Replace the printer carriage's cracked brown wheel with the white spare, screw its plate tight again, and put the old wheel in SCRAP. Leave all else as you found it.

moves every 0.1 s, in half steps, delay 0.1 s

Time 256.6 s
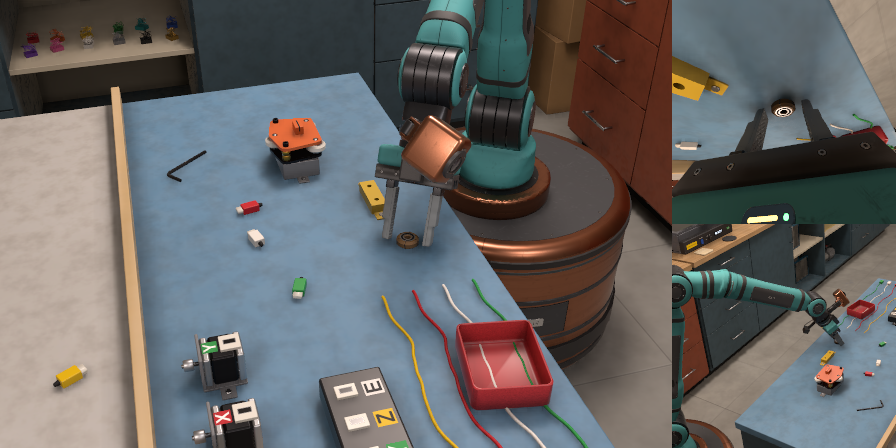C534 R520673490484588455594500467048

hold
hold
R500498504500500500460
R500498504500500500460
R500498502500500500460
hold
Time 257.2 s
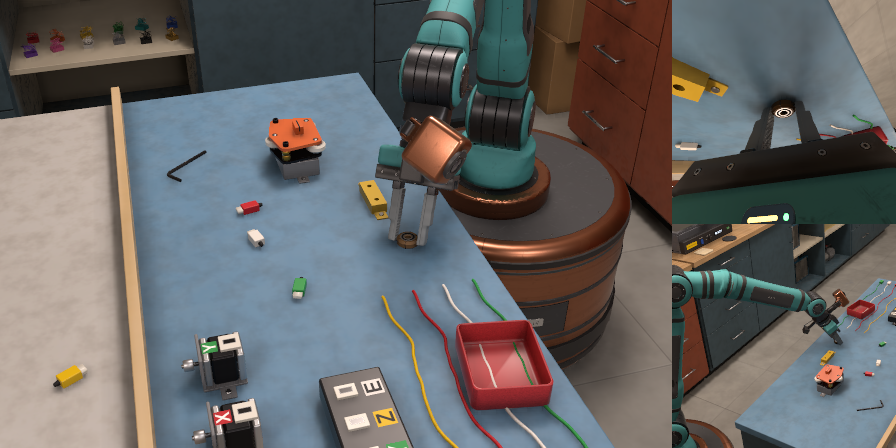C534 R520673490484588455594500467031

R498492502
R498478502
R500466502
R500460502500498500500
R503456492500496500500
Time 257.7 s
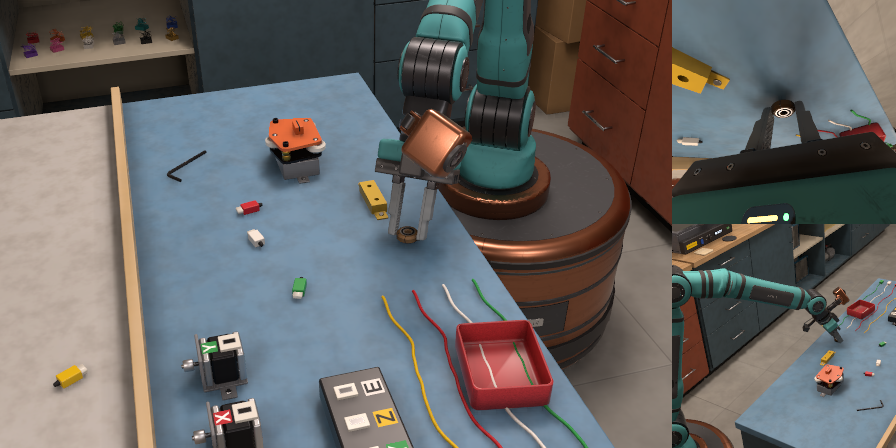C534 R520670490484588455594500467031

R509450475500492500500
R518454447500490498500
R527466414500488500500
R536482389500486500500
R541492374498486500500
